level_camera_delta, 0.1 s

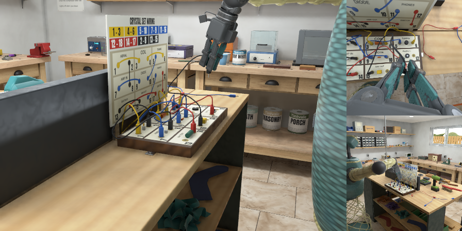R 120 133 1105, -28 93 25, 65 -1 76, 11. Base. Camera 1219, 0 27 96, 100 -2 0

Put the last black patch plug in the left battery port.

R478500448499477501491 B500500500
